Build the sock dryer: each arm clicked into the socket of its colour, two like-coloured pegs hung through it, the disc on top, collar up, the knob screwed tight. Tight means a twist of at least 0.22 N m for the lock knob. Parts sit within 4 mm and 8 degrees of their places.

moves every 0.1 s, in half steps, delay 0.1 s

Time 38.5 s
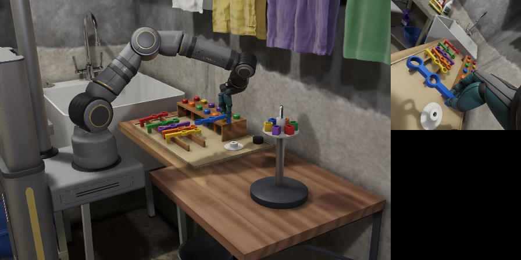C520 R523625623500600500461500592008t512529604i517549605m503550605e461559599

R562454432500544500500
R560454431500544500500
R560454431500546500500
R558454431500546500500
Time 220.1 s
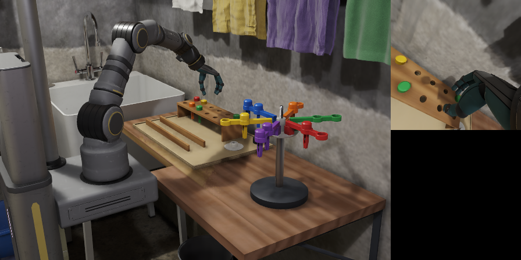C520 R509618668500600499596500530034t513516604i518562605m503562605e451552587

R448546602
R462556574502496500500
R478562543
R494546515
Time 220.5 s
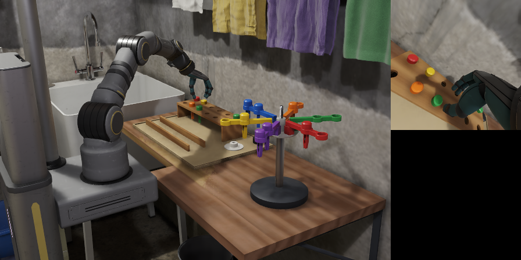C520 R500627684500600500595500533034t513516604i518562605m503562605e450564599

hold
R500504500
hold
hold
hold
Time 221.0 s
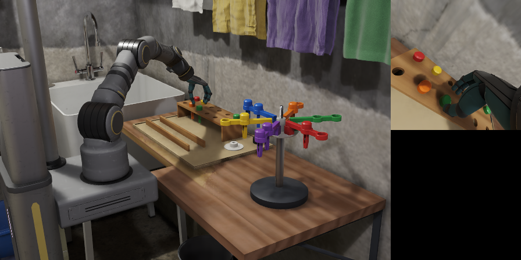C520 R499631686500600500594500533034t513516604i518562605m503562605e450567602

hold
R503498496
R503498494
hold
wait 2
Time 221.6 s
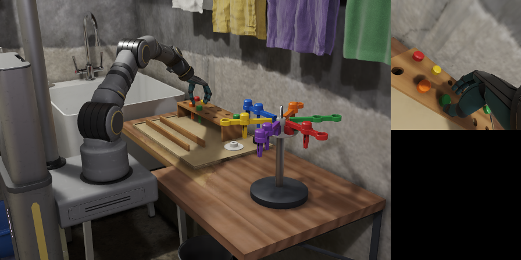C520 R500631685500600500594500533034t513516604i518562605m503562605e450567601

R500510500
R500520500500498498500
R500530500
R500530500
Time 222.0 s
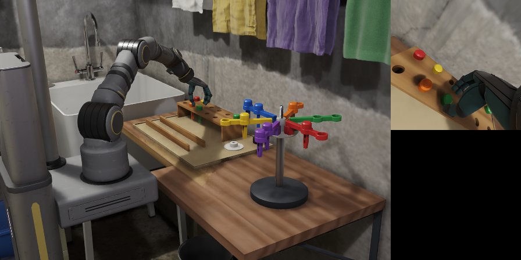C520 R499633685500600500594500533034t513516604i518562605m503562605e450567602

R500522498
hold
hold
hold
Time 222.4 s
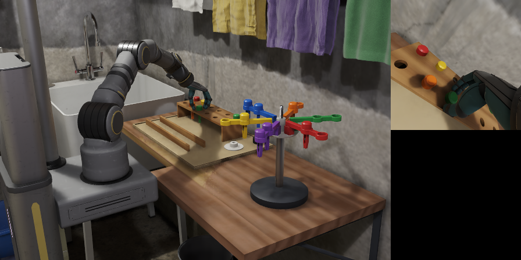C520 R499637685501600500594499534034t513516604i518562605m503562605e450568603

Rt500503500i500497500m500497500
Rt500505500i500495500m500495500
Rt500505500i500495500m500495500
Rt500504500i500495500m500495500
Rt500504500i500495500m500495500
Ri500495500m500495500
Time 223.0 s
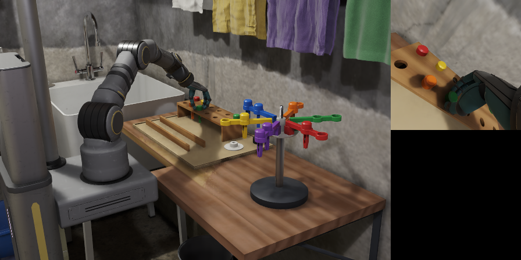C520 R499637685501600500594499534023t513521604i518557605m503557605e450568603

Rt500499500i500500499m500497500
Rt500507498i499495498m500498499
Rt501516496i499491497m500497498
Rt502522493i499487496m500495497
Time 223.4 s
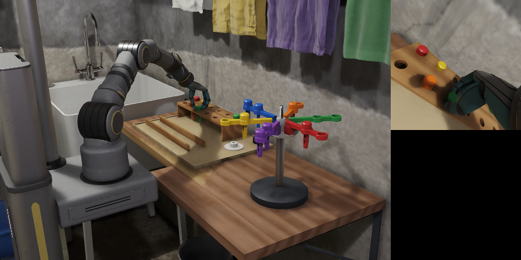C520 R499637685501600500594499534021t513521604i518554605m503554606e450568603

R502494498m500494497
R502470498i500487496m501493498
R502440498t502519494
R500414498
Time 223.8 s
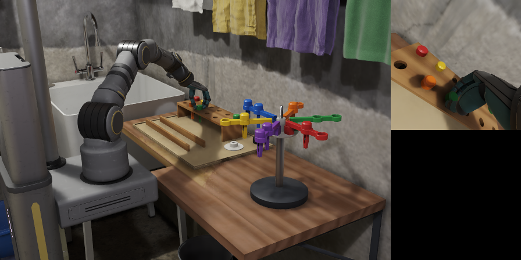C520 R499636685501600500594499534018t513524604i518554605m503554605e450568602

R503402492
R519406464500504502500
R535420432500508500500
R549436406500510500500
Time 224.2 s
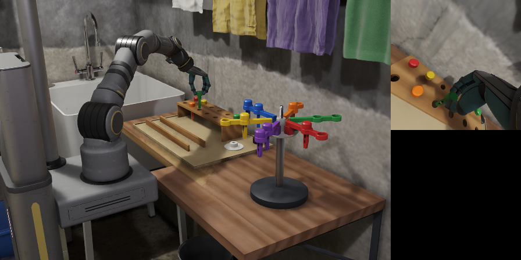C520 R500620684501600500594499533018t513524604i519553605m504554605e450563599

R557446393498510500500
R560452387498512502500
R562454385500512502500
R560454385500512500500
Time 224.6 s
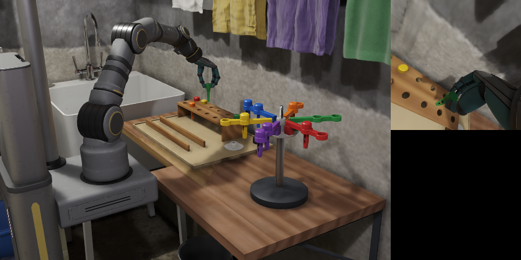C520 R510610666501600500596499527018t513524604i519553605m504554605e450552587

R560454385500512500500
R560454385498512500500
R562454385500512500500
R562454385500512500500
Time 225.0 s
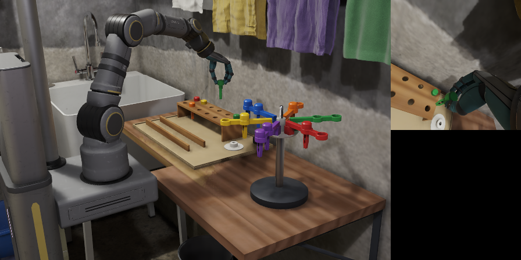C520 R520602646501600500598499520018t513524604i519553605m504554605e449545575

R562454385500512500500
R562454385498512502500
R560456385498512502500
R560458385500512500500t503519494m500493497
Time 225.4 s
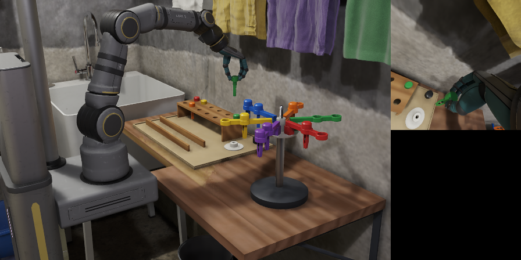C520 R531593626500600500599500513018t513524604i519553605m504554605e447542567

R560458385500512500500
R562460385500512500500
R562460385500512500500
R562464383500512500500
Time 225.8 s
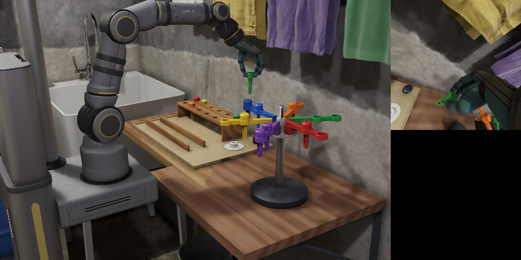C520 R542586606500600500600500506018t513524604i519553605m503553605e448541562

R562466383498512500500
R562470381498512500500
R564474384500512500500
R564478382500512500500t502520493i498486495m500493497
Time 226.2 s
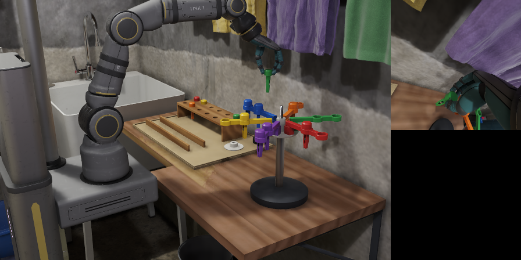C520 R553580585500600500600500499018t513524604i519553605m503553605e452542559

R564482382500512500500
R563490379500512498500
R563496379500514498500
R565498380500514500500
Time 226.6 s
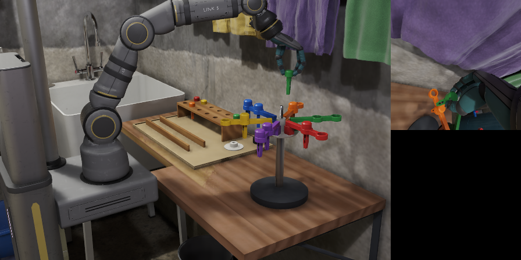C520 R564577564500600500600500491018t513524604i517554605m503553605e461545557

R562502385500512500500
R551518406500510500500
R535532434
R519528464498504498500
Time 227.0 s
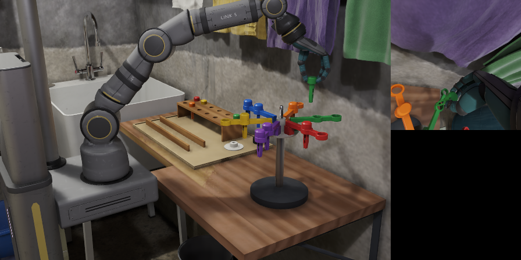C520 R575577544500600501599500484018t513524604i517554605m503553605e474553551

hold
hold
R500500500500500500500
hold
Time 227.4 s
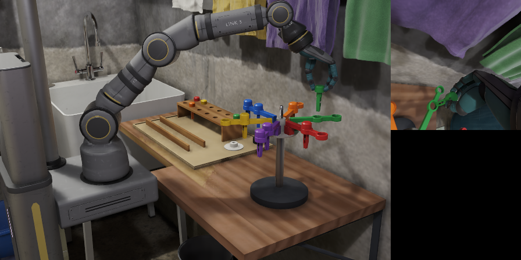C520 R577581539500600500598500482018t513524604i517554605m503553605e476555550

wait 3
R500500502
R499500504
hold
hold
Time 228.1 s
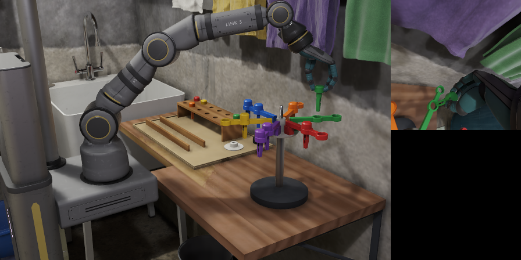C520 R577581540500600500598500482018t513524604i517554605m503553605e476555550

hold
R500524500
R500548498
R498570498502500498500
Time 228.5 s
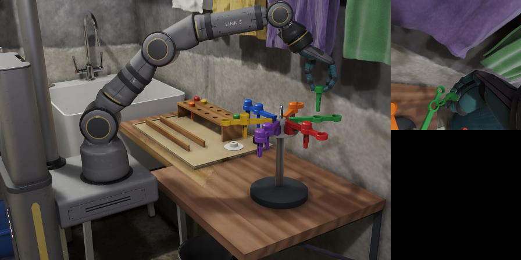C520 R577582540500600500598500482018t513524604i517554605m503553605e475555550

R498574498
R498566500
R500552500
R500530500
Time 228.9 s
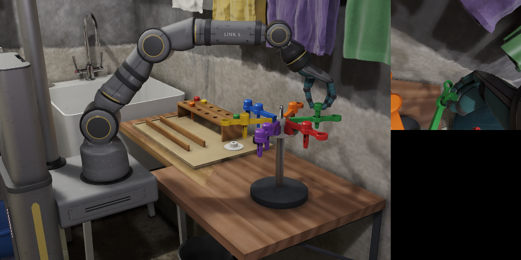C520 R577594539501600501598499482018t513524604i517554605m503553605e472552551

R500514500
hold
hold
hold
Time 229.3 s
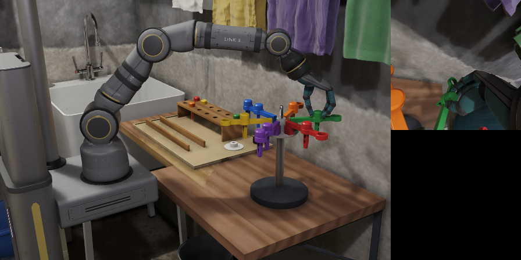C520 R577598539501600501598499482018t513523604i517554605m503553605e472552551

Rt501510497i500493498m500496499
Rt500499500i500499500m500499500
Ri500501500m500501500
Rt500499500i500502500m500502500
Rt500499500i500503500m500503500
Rt500498500i500503500m500503500
Rt500495500i500506500m500507500
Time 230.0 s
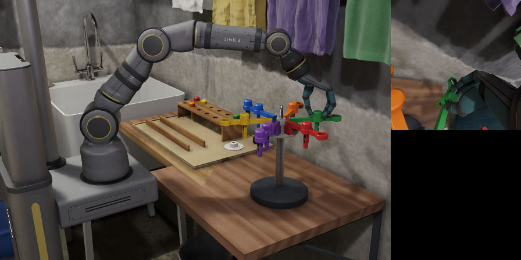C520 R577598539501600501598499482023t513521604i518556605m503556605e472552551

Rt500496500m501506500
hold
hold
hold
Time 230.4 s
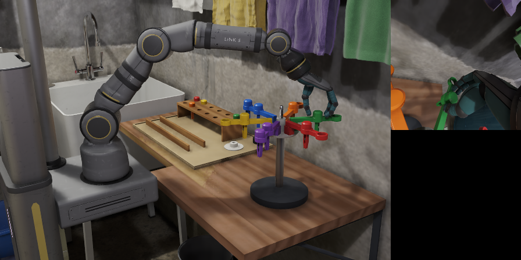C520 R577598539501600501598499482033t512517604i518562605m503562605e472552551

R500498500
R500484502
R497460504
R487446524500496498500
R468450560500488500500
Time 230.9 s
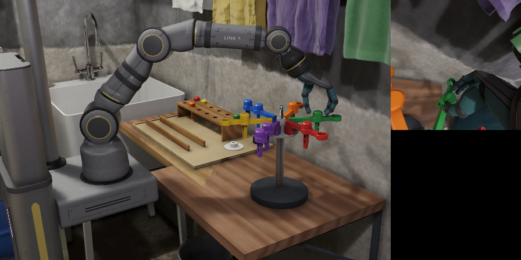C520 R577596540501600501598499482033t512517604i518562605m504562605e472552551

R451460590500482500500
R443470607500480500500
R441474611500480500500
R440478613500478502500
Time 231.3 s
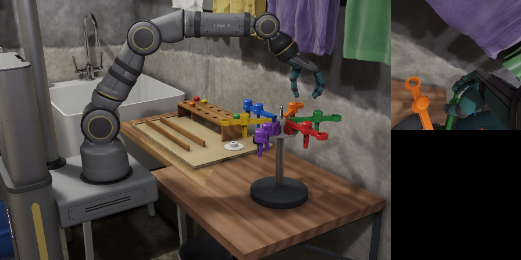C520 R570588553502600501600498491033t512517604i518562605m504562605e464547554

R440484613500478502500
R440490615500478502500
R440498615500478500500
R440504615500478500500
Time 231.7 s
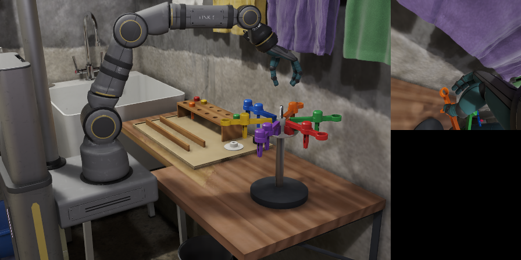C520 R559585573501600501600499504033t512517604i518562605m504562605e455542557

R440512615500478500500
R440518613500478502500
R440522613500478502500
R441526611500478502500
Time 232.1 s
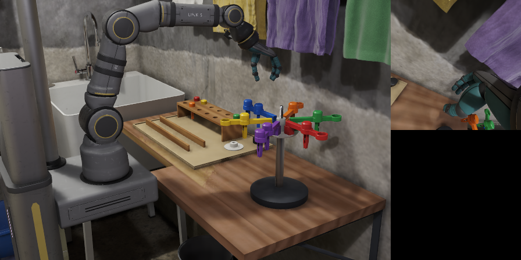C520 R548587594501600501598499517033t512517604i518562605m504562605e449540558

R441528611500478500500
R441532611502480500500
R443534609502480500500
R443538609500480502500
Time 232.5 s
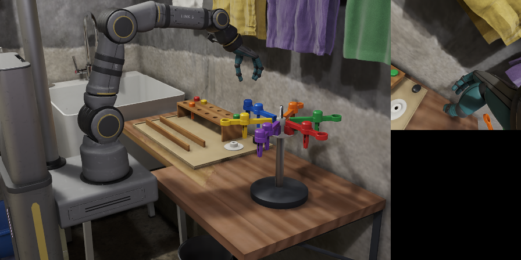C520 R537592613501600501595499530033t512517604i518562605m504562605e446540561

R443540609500478500500
R443542609500478500500
R443542607500478500500
R443542607500480500500
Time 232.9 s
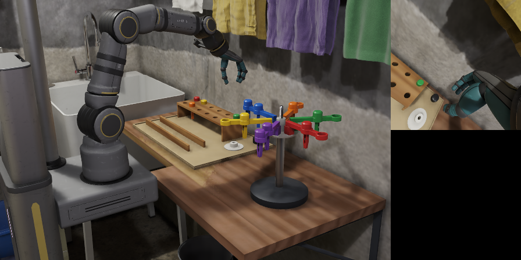C520 R527599633501600500591499542033t512517604i518562605m504562605e448541565

R443542607500480500500
R443542609502480500500
R443540607502478500500
R443540607502478502500
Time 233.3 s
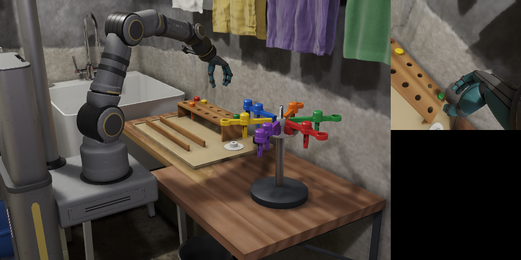C520 R516606652501600500585499553033t512517604i518562605m504562605e450545574

R443540607500478500500
R443542607500480500500
R443542607500480500500
R443542607500480500500
